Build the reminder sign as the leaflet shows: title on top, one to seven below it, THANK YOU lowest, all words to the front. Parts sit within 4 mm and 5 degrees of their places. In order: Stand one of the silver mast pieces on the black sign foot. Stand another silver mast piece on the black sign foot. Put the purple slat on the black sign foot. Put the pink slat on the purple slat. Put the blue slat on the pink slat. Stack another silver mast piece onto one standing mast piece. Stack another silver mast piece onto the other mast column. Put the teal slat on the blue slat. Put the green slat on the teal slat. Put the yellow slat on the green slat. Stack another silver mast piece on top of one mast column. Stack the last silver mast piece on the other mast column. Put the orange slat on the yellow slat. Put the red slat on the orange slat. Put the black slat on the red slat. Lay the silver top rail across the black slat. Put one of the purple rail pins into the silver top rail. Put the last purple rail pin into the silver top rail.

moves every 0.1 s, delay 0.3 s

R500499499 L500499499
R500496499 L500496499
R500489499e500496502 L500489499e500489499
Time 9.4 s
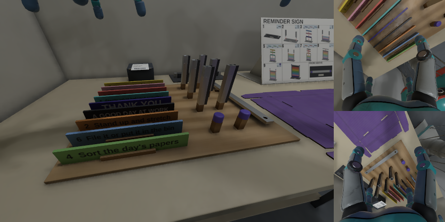C533 R570483316501600500405501468126t500427623i572500623m500572623r428500623e632444282 L472489308500600500595500532126t500573623i573500623m500427623r427500623e411452271 E481533

R500481499e501490502 L501480499e501479498
R501475499e500487503 L501474499e501475497
R501476499e500487503 L500476499e501477498
R500478499e500486503 L500478499e501478498
R500478499e500484502 L500479499e501479498
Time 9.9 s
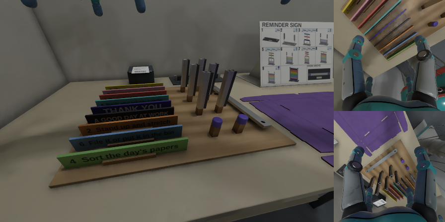C533 R570482316501600500405501468126t500427623i572500623m500572623r428500623e632446283 L472488308500600501595500532126t500573623i573500623m500427623r427500623e412451271 E481533

R500479499e500485502 L500480499e501480498
R500481499e500487502 L500481499e501481499
R500482500e500487502 L500482500e500481499
R500485500e501487501 L500485500e500483499
Re501492501 Le499489500
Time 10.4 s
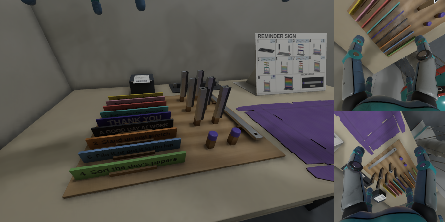C533 R570482316501600500405501468126t500427623i572500623m500572623r428500623e631449284 L472488308500600500595500532126t500573623i573500623m500427623r427500623e412450270 E481533

hold
hold
L501498499
hold
hold
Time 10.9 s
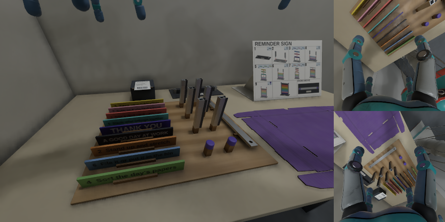C533 R570485317501600500405501468126t500427623i572500623m500572623r428500623e632451285 L472490308500600500595500532126t500573623i573500623m500427623r427500623e412450269 E481533

R501498499 B495500500
B483500500
B470500500
B459500500
B449500500
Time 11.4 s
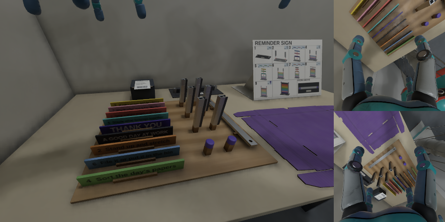C533 R570484317501600500405501468126t500427623i572500623m500572623r428500623e631451285 L472490308500600500595500532126t500573623i573500623m500427623r427500623e412450269 E481533

B442500500
B439500500
B439500500
B442500500
B448500500
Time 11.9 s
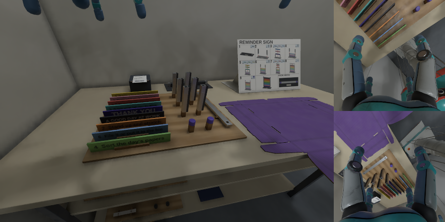C533 R570484317501600500405501468126t500427623i572500623m500572623r428500623e631451288 L472490308500600500595500532126t500573623i573500623m500427623r427500623e411450272 E481533

B457500500
B470500500
B484500500
hold
hold
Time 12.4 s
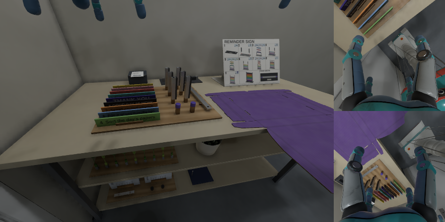C533 R570484317501600501405501468126t500427623i572500623m500572623r428500623e631451287 L472490308500600501595500532126t500573623i573500623m500427623r427500623e411450272 E481533

hold
hold
hold
hold
B500500499
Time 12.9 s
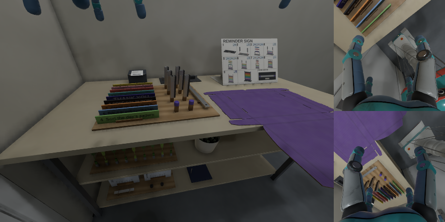C533 R570484317501600500405501468126t500427623i572500623m500572623r428500623e632451285 L472490308500600500595500532126t500573623i573500623m500427623r427500623e412450269 E481533

B500500495
B500500488
B500500478
B500499469
R502499498 B500498462
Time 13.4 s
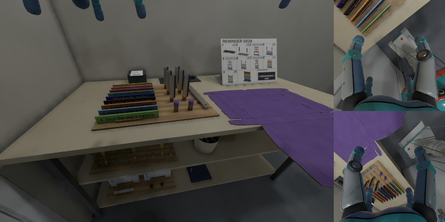C533 R570484317501600500405501468126t500427623i572500623m500572623r428500623e631451285 L472490308500600500595500532126t500573623i573500623m500427623r427500623e412450269 E481533

R501499499 L501499500 B500497455
B500496448
B500494441
R501499499 B500492437
B500490433
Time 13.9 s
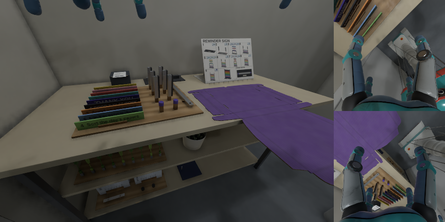C533 R570484316501600500405501468126t500427623i572500623m500572623r428500623e630451287 L472490308500600500595500532126t500573623i573500623m500427623r427500623e411450268 E481533

L501499500 B500488428
B501486425
B501483424
R501499500 B501481423
B502479421
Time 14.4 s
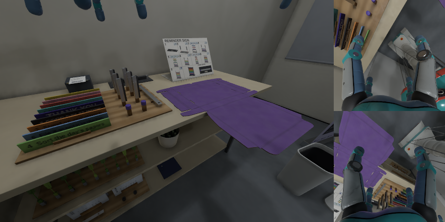C533 R571484316501600500405501468126t500427623i572500623m500572623r428500623e630451288 L472490308500600500595500532126t500573623i573500623m500427623r427500623e411450267 E481533

B503476419
B504473422
B504471427
B505469433
B505466440
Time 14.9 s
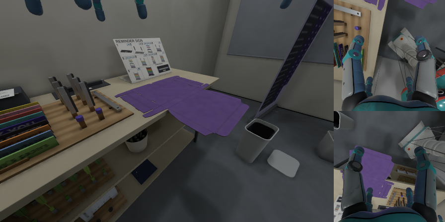C533 R571484316501600500405501468126t500427623i572500623m500572623r428500623e630451288 L472490308500600500595500532126t500573623i573500623m500427623r427500623e411450267 E481533

B504464446
B504461455
R499498500 B503460458
B503458465
B502456470
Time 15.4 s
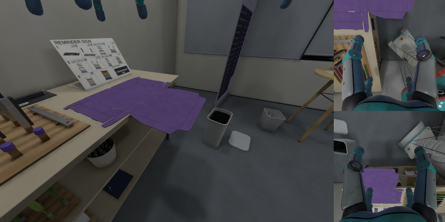C533 R571484316501600500405501468126t500427623i572500623m500572623r428500623e631451287 L472490308500600500595500532126t500573623i573500623m500427623r427500623e412450267 E481533

B502455477
B501453488
B500452493
B499452494
B500451496
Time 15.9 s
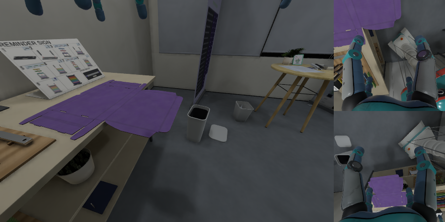C533 R571484317501600500405501468126t500427623i572500623m500572623r428500623e631451285 L472490308500600500595500532126t500573623i573500623m500427623r427500623e412450269 E481533

B508451497
R500499500 B523451507
R498501505 L498501504 B537452517
B547453521
B553454522
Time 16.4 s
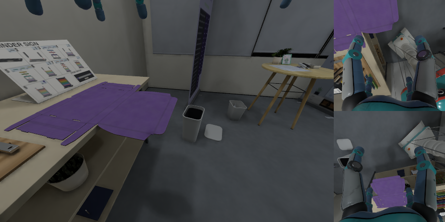C533 R571484317501600501405501468126t500427623i572500623m500572623r428500623e631451285 L472490308500600501595500532126t500573623i573500623m500427623r427500623e412450269 E481533

R501498498 B553455523
B549456523
B541456523
B528457523
hold
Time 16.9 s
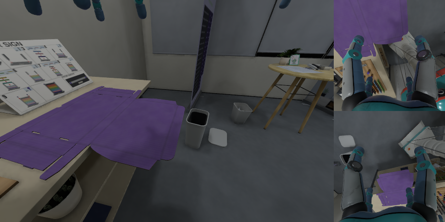C533 R571484317501600500405501468126t500427623i572500623m500572623r428500623e633451282 L472490308500600500595500532126t500573623i573500623m500427623r427500623e413450267 E481533

hold
R499498496
hold
hold
R501499498
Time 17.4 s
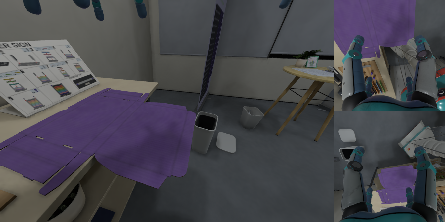C533 R571484317501600501405501468126t500427623i572500623m500572623r428500623e632451285 L472490308500600501595500532126t500573623i573500623m500427623r427500623e412450270 E481533

hold
hold
hold
hold
B500500500
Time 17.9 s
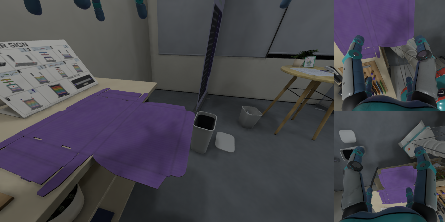C533 R571484317501600501405501468126t500427623i572500623m500572623r428500623e632451285 L472490308500600501595500532126t500573623i573500623m500427623r427500623e412450270 E481533

B500500504
B499500509
B499500518
B500500531
B500501540
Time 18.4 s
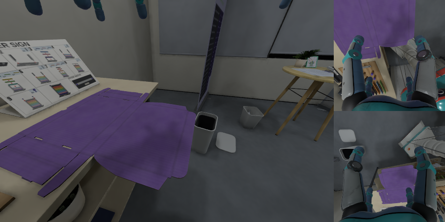C533 R571484317501600500405501468126t500427623i572500623m500572623r428500623e632451284 L472490308500600500595500532126t500573623i573500623m500427623r427500623e413450269 E481533

R499499501 L499499500 B500502547
R499499501 L499499500 B501503553
B502505558
R499499500 B503507563
B503508568
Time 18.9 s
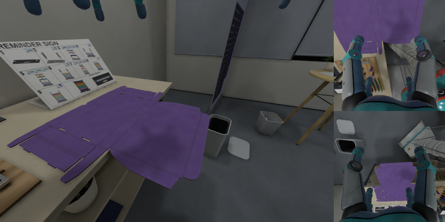C533 R570484317501600500405501468126t500427623i572500623m500572623r428500623e633451282 L472490308500600500595500532126t500573623i573500623m500427623r427500623e413450271 E481533

L499499500 B503510571
B503513572
B503515573
B503518572
B503520573
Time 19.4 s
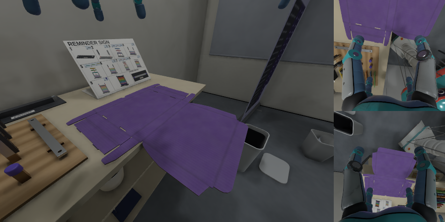C533 R570484317501600500405501468126t500427623i572500623m500572623r428500623e633451281 L471490308500600500595500532126t500573623i573500623m500427623r427500623e414450272 E481533

B503523572
B502526570
R499499499 B502529567
B501532562
B501535556
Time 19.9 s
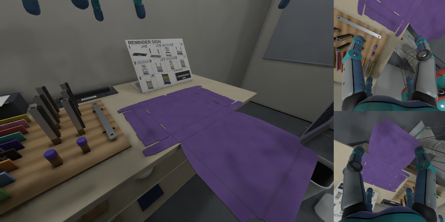C533 R570484317501600500405501468126t500427623i572500623m500572623r428500623e634451281 L471490308500600500595500532126t500573623i573500623m500427623r427500623e414450272 E481533

B501537552
B500540546
B499542539
B499544535
B499546533
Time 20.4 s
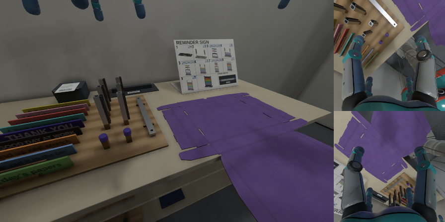C533 R570484317501600500405501468126t500427623i572500623m500572623r428500623e633451282 L471490308500600500595500532126t500573623i573500623m500427623r427500623e413450271 E481533

B499548529
B499549530
B500550531
R501498497 B501550529
B503551518
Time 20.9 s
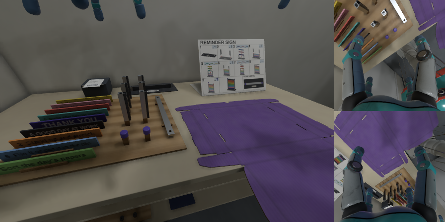C533 R570484317501600500405501468126t500427623i572500623m500572623r428500623e632451284 L472490308500600500595500532126t500573623i573500623m500427623r427500623e412450270 E481533

hold
hold
hold
hold
hold
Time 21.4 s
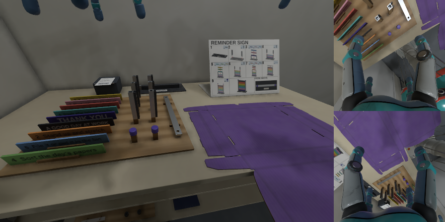C533 R570484316501600500405501468126t500427623i572500623m500572623r428500623e632451285 L471490308500600500595500532126t500573623i573500623m500427623r427500623e412450269 E481533

B500500501
B500500506
B504500511
B507501515
B505501531
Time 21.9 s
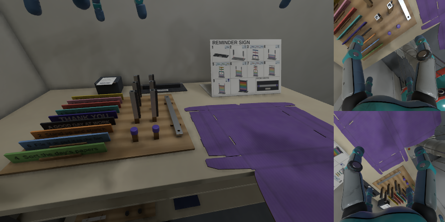C533 R570484317501600500405501467126t500427623i572500623m500572623r428500623e632451283 L471490308500600500595500532126t500573623i573500623m500427623r427500623e413450271 E481533

R499499500 L499499499 B505502546
B505503555
R499499500 B504505560
L499500501 B504507567
B505509572
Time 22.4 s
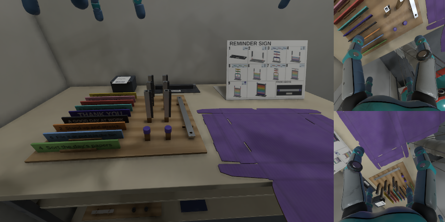C533 R570484317501600501405501468126t500427623i572500623m500572623r428500623e633451283 L471490308500600501595500532126t500573623i573500623m500427623r427500623e413450271 E481533

B505511572
R499499500 B506513574
B507516576
B508518572
B507520568
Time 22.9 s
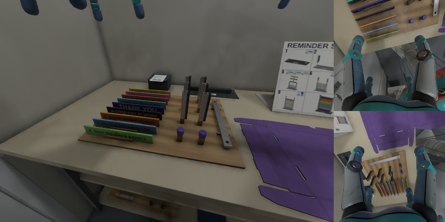C533 R570484317501600500405501468126t500427623i572500623m500572623r428500623e633451281 L471490308500600500595500532126t500573623i573500623m500427623r427500623e413450272 E481533

B507523565
B507526560
B506528551
B505530542
B504532538
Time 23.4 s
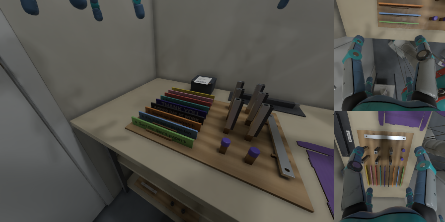C533 R570484317501600500405501468126t500427623i572500623m500572623r428500623e633451282 L471490308500600501595500532126t500573623i573500623m500427623r427500623e413450272 E481533

B503534528
R500499499 B502536520
B501537516
B500538508
R501498498 B499539502
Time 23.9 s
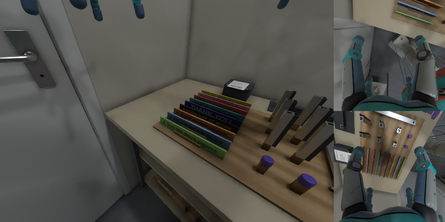C533 R570484317501600500405501468126t500427623i572500623m500572623r428500623e632451284 L471490308500600500595500532126t500573623i573500623m500427623r427500623e412450270 E481533

hold
hold
hold
B500500500 E495498
E474490
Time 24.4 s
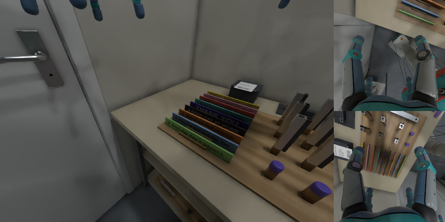C533 R570484316501600500405501468126t500427623i572500623m500572623r428500623e631451285 L471490308500600500595500532126t500573623i573500623m500427623r427500623e411450269 E481533

E442477
R498499500 L499499498 E409464
R498498499500499500500 L499498496 E386455
R500498499 E381453
R502499499500500500500 E394459
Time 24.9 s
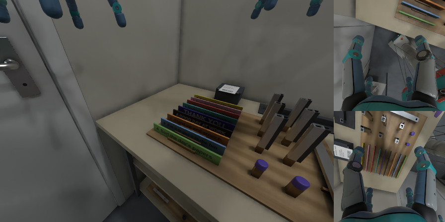C530 R557486325501600500411501455126t500427623i572500623m500572623r428500623e622452302 L460491302500600500589500545126t500573623i573500623m500427623r427500623e407451256 E473530

L501499501 E424471
hold
R502498499
R502498500500501500500 L501498500
hold
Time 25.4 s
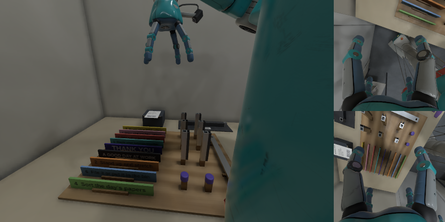C518 R497491339501600501448501415126t500427623i572500623m500572623r428500623e564458354 L427497269500600500553500585126t500573623i573500623m500427623r427500623e405457202 E442518

R501499500
L501499500
hold
R501499499
R500500497499499501500
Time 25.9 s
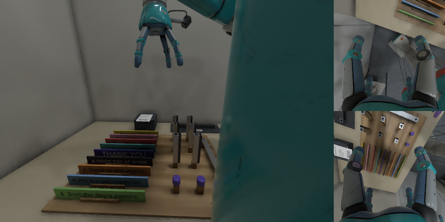C517 R493491339501600501450501413126t500427623i572500623m500572623r428500623e560458356 L425497267500600500550500587126t500573623i573500623m500427623r427500623e406457198 E440517

R499501493496498501500
R497503488492496501500
R496504484489495502500
R495504480486495503500e501502500
R494504475483494504500e501499499
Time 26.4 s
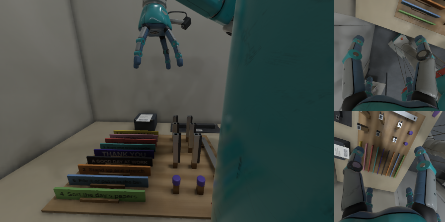C517 R493492336500600497452497412126t500427623i572500623m500572623r428500623e560458356 L425497267500600500550500587126t500573623i573500623m500427623r427500623e406457198 E440517

R492503470480494505500e501501500
R490500468477495506500e500502500
R488497466474496507500e500505501
R486492466472498509500e502506501
R483488467471501510500e501506501
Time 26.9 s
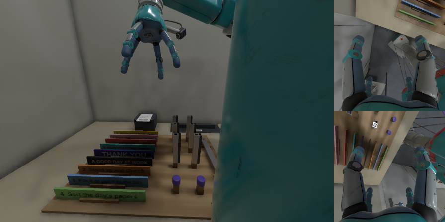C517 R489494323495594466463467413126t500427623i572500623m500572623r428500623e560459356 L425497267500600500550500587126t500573623i573500623m500427623r427500623e406457198 E440517

R480483471470505511500e501504500
R475479477469508511500e502506501
R471477486469513511500e501504500
R466478496470518510500e503507501
R462480508472524508500e502506500
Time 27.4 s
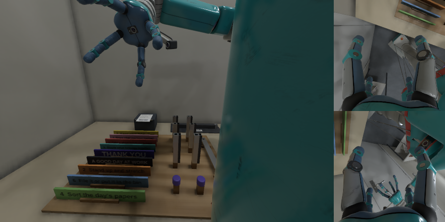C517 R478488305480562424473422444126t500427623i572500623m500572623r428500623e560462357 L425497267500600500550500587126t500573623i573500623m500427623r427500623e406457198 E440517

R460486520474528505500e503506500
R460496533477531502500e503507500
R462509544480534497500e503506500
R468522552483537491500e505507500
R477526554486537486500e508503499
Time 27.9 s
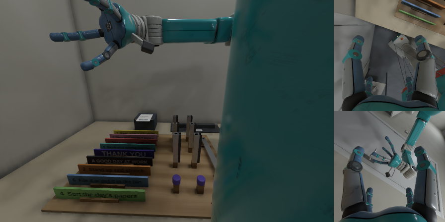C517 R457477308440513421476403502126t500427623i572500623m500572623r428500623e561465357 L425497267500600500550500587126t500573623i573500623m500427623r427500623e406457198 E440517

R489514548488534484500e511492496
R500495538489531484500e514480492
R508486534489530485500e517476490
R515496538488531483500
R522516544487532480500
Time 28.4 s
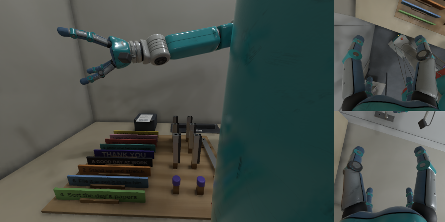C517 R444486336406514470473414545126t500427623i572500623m500572623r428500623e564466356 L425497267500600500550500587126t500573623i573500623m500427623r427500623e406457198 E440517

R529531545486531477500
R537539540486529474500
R544540530486526473500
R548537519486523473500
R550533510486520474500
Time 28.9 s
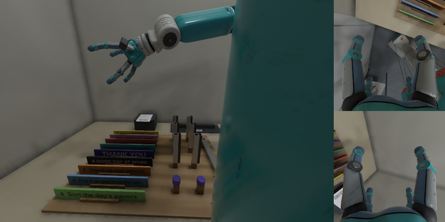C517 R455494359413547517482438576126t500427623i572500623m500572623r428500623e572456352 L425497267500600500550500587126t500573623i573500623m500427623r427500623e406457198 E440517

R550528502485517475500
R549523496486514476500
R546517491486511478500
R542512487487509480500
R537508486488508482500
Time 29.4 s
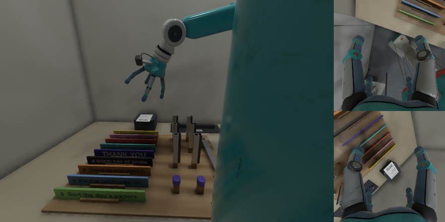C517 R482513366455586525492468594126t500427623i572500623m500572623r428500623e576452349 L425497267500600500550500587126t500573623i573500623m500427623r427500623e406457198 E440517

R532505486489506484500
R527502487490505487500
R522500488492504490500
R517499490494502492500
R512498493496501494500
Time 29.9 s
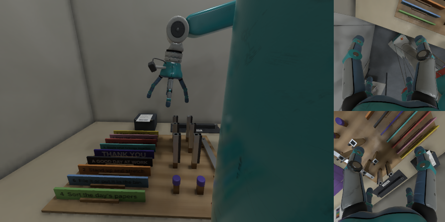C517 R503520359489599508500492600126t500427623i572500623m500572623r428500623e578450347 L425497267500600500550500587126t500573623i573500623m500427623r427500623e406457198 E440517

R506498497498501497500
hold
R501499499
hold
hold
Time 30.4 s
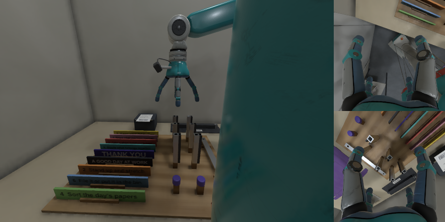C517 R509520356500600500503500600126t500427623i572500623m500572623r428500623e579449346 L425497267500600500550500587126t500573623i573500623m500427623r427500623e406457198 E440517

hold
hold
R501498500
R501497499
hold
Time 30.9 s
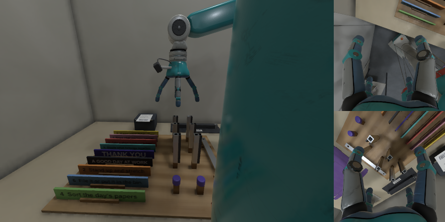C517 R509520356500600500503500600126t500427623i572500623m500572623r428500623e579449346 L425497267500600500550500587126t500573623i573500623m500427623r427500623e406457198 E440517

hold
R501500500t500501500i499500500m500499500r501500500
R501508500t500509500i491500500m500491500r509500500
R501517500t500512500i488500500m500488500r512500500
R500526499t500511500i489500500m500489500r511500500
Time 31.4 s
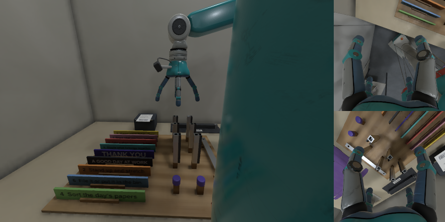C517 R509520355500600500503500600126t500427623i572500623m500572623r428500623e579449346 L425497267500600500550500587126t500573623i573500623m500427623r427500623e406457198 E440517

R500530499t500508499i490500499m500490499r510500499
R501526499t500506500i489500500m500489500r511500500
R501519500t500505500i489500500m500489500r511500500
R501512500t500506500i488500500m500488500r512500500
R500507500500500500500t500507500i489500500m500489500r511500500
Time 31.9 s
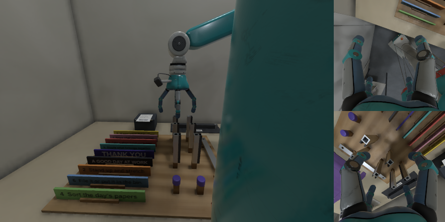C517 R509532355500600500503500600102t500442623i557500623m500557623r443500623e577452348 L425497267500600500550500587126t500573623i573500623m500427623r427500623e406457198 E440517

Rt500508500i489500500m500489500r511500500
Rt500508500i488500500m500488500r512500500
Rt500508500i490500500m500490500r510500500
Rt500508500i495500500m500495500r505500500
Rt500512500i496500500m500496500r504500500
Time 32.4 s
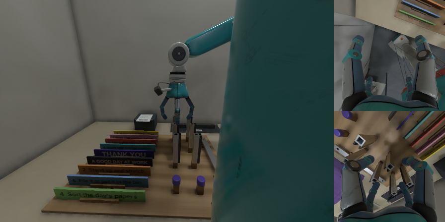C517 R509537355500600500503500600077t500451623i542500623m500542623r458500623e576455350 L425497267500600500550500587126t500573623i573500623m500427623r427500623e406457198 E440517

Rt500502500i495500499m500495499r505500499 E510500
Rt500502499i492500498m500492498r508500498 E530500
Rt500502499 E551500
Ri496500499m500496499r504500499 E557500
E543500
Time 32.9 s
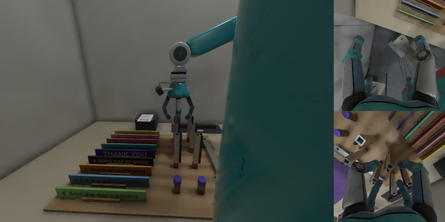C517 R512537355500600500505500600056t500462623i532500623m500532623r468500623e578455348 L426497268500600500551500586126t500573623i573500623m500427623r427500623e405457200 E441517

hold
Rt500501500
hold
hold
Rt500501500
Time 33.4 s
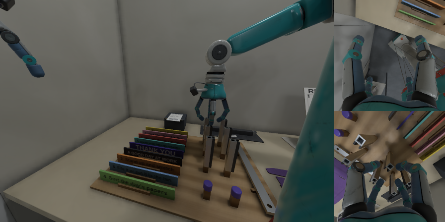C517 R540537350500600500527500596049t500465622i527500622m500527622r473500622e603455328 L437497284500600500569500572126t500573623i573500623m500427623r427500623e402457222 E454517

hold
R500500499t500502500i494500500m500494500r506500500
R499507498t500506499i488500497m500488497r512500497
R498514497500499500500t500504500i498500501m500498501r502500501
R499517498t500503501i499500502m500499502r501500502
